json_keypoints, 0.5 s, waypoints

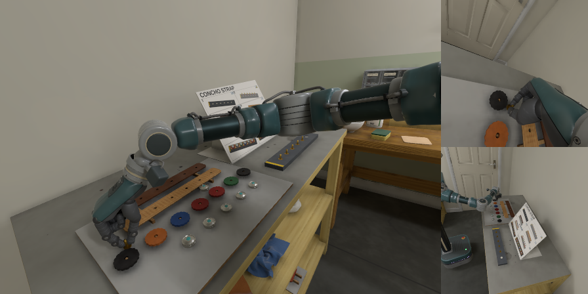R 633 21 34, 1 0 -100, 61 80 0, 0, tips 15 39 124, 16 56 125, 7 44 66, -10 41 60, -21 40 54. Base. Camera 283 194 352, 47 -80 -37, -88 -47 -9
{"arm": {"points": [632.3, 21.5, 153.6, 627.1, 13.3, 33.5, 639.2, 29.2, 33.6], "thumb": [15.2, 38.6, 123.9], "index": [16.2, 55.5, 124.8], "middle": [6.7, 44.4, 66.3], "ring": [-10.2, 41.2, 59.6], "little": [-21.4, 40.5, 54.2]}, "base": [0.0, 0.0, 0.000]}

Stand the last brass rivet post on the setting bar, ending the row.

{"arm": {"points": [626.0, -0.9, 198.7, 619.6, -8.6, 78.7, 631.7, 7.3, 78.7], "thumb": [16.2, 43.3, 123.1], "index": [16.5, 50.9, 123.1], "middle": [6.7, 44.4, 66.1], "ring": [-9.5, 40.4, 60.0], "little": [-21.0, 40.2, 54.6]}, "base": [-0.4, -0.7, -0.001]}
